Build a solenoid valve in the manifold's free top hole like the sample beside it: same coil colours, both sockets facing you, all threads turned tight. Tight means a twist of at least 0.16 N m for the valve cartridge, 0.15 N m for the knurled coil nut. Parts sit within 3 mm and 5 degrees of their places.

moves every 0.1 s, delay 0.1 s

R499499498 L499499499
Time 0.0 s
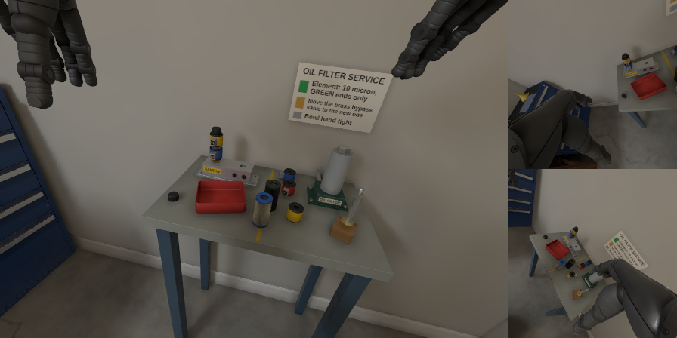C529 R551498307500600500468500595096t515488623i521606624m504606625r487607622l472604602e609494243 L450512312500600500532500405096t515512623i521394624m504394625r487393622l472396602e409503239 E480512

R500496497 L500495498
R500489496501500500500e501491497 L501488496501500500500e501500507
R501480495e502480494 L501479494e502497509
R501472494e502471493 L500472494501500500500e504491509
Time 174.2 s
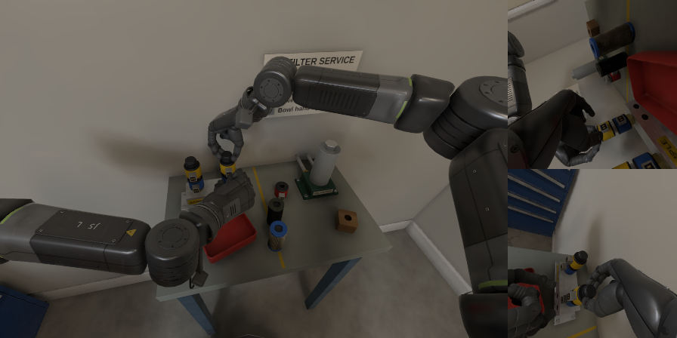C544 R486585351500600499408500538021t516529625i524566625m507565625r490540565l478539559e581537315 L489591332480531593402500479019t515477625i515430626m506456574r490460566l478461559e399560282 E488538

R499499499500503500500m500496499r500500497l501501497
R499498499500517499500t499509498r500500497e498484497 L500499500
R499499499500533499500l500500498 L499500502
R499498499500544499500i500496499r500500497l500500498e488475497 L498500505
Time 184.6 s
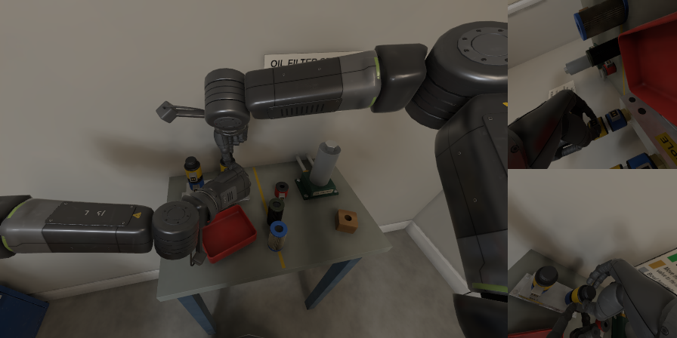C544 R486585351501600499481501598029t514524624i524568625m506568625r491540559l478540554e565522314 L487594342481531593402500480004t515467624i516440625m507455562r490457556l478458551e398560281 E488538

R500498499500449501500r499500504
R500500500499452501500t501506500i500496500m500496500r499500505l500500504
R500500500499454501500
R500499500500460501500m500495500
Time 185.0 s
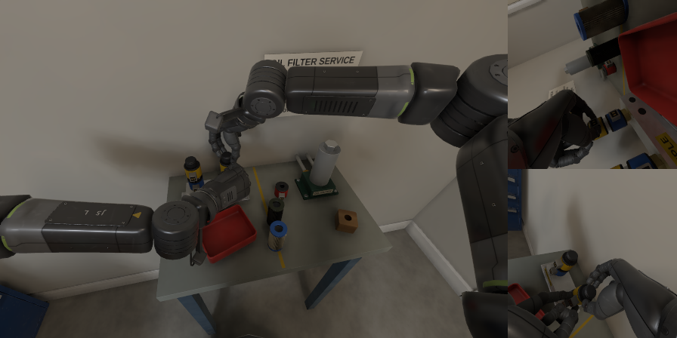C544 R486585351501600499423501563026t515526624i524567625m506567625r490540565l479539559e579530314 L487594342481531593402500480004t515467624i516440625m507455562r490457556l478458551e398560281 E488538

R500498499500476501500t500501500i499500500m501500500
R500499499500491501500t500506498i499498499m500499499r500500499l501500499
Rt500512497i499496499m500497499r500500497l501500497
Rt500514496i500494499m500494498
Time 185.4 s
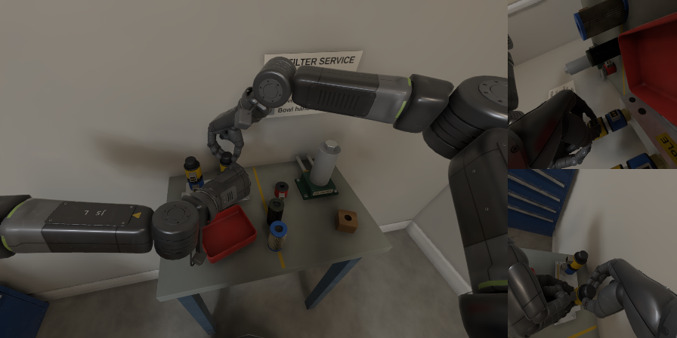C544 R486585351500600499408500539022t516528624i523566625m506565625r490540566l479539559e581537315 L487594342481531593402500479004t515467624i516440625m507455562r490457556l478458551e398560281 E488538

Rr500500497
Rt500513496i499493498m500494498r500500497l501500498
R499499499500511500500l501501498e498488498
R499499499500528499500r500500497l501501498
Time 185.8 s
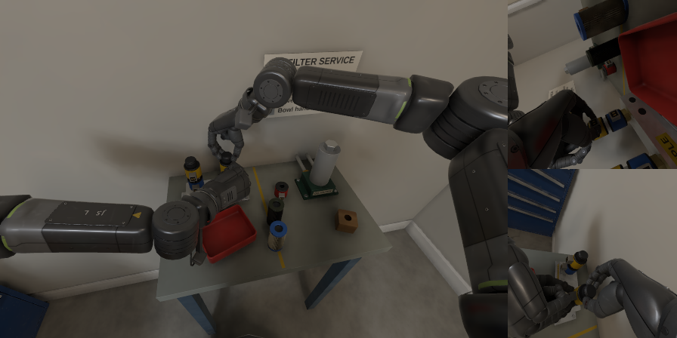C544 R485585350500600499409500542020t515529624i524565625m506564625r490540562l479540556e581536314 L487594342481531593402500479004t515467624i516440625m507455562r490457556l478458551e398560281 E488538

R500499499501541499500t501514496r500500497l500500498e490476497
R500499499501545499500
R500499500500548500500r500501497l500500498
R500499500500553500500
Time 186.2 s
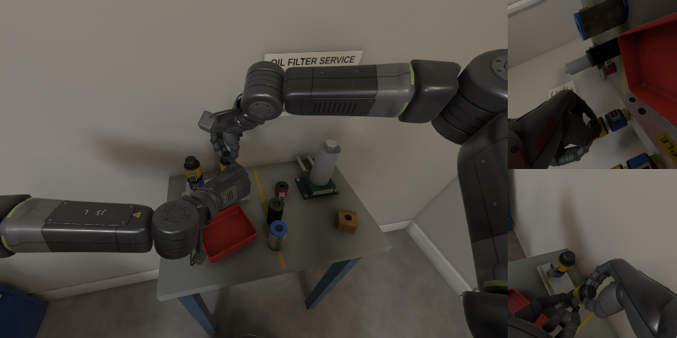C544 R486585350500600499440501580020t514529624i524565625m506564625r490540559l479540554e578528314 L487594342481531593402500479004t515467624i516440625m507455562r490457556l478458551e398560282 E488538

R500499500500559500500
R500499500500561499500r500501499l500501498e445485502
R500498500500562499500
R500498500500562499500
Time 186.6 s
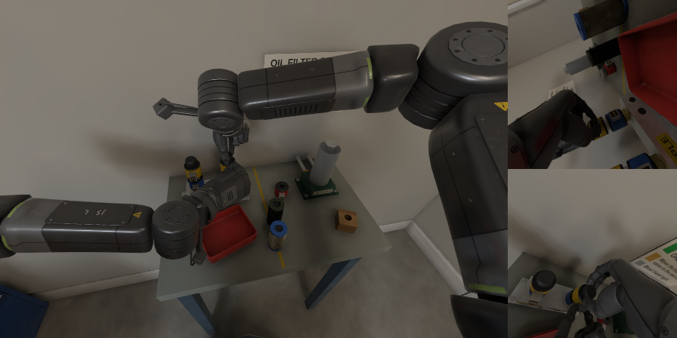C544 R486585351500600499513501599020t514529624i523564625m506564625r490541557l478541552e563523315 L487594342481531593402500479004t515467624i516440625m507455562r490457556l478458551e398560282 E488538

R501499500500562499500r500501499e445505498
R501498500500556499500
R501498499500545499500t502511497i500497499m500496498e461506495
R501499499500513500500t501504500i500499500m500499500
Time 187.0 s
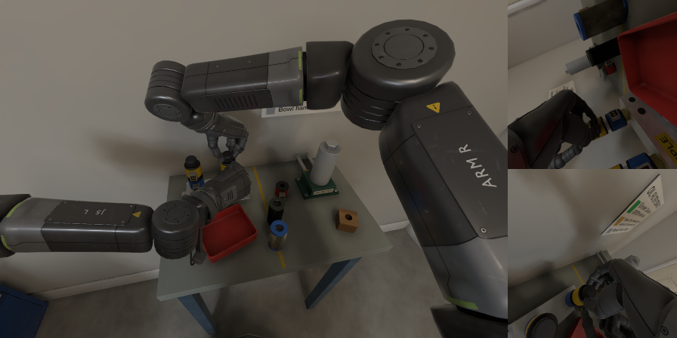C544 R486585350500600500580500561020t513529624i523564625m506564625r490542556l478541551e542523314 L488594342481531593402500480004t515467624i516440625m507455562r490457556l478458551e398560281 E488538

R501498499500479501500t500499500i500501500m500501500r500499501e516490499
R502498500499454501500t501498500i500501500m500501500
R502499500499443501500t500498500i500502500m500502500e549490502
R501500499499439500500t500499500i500503500m500502500
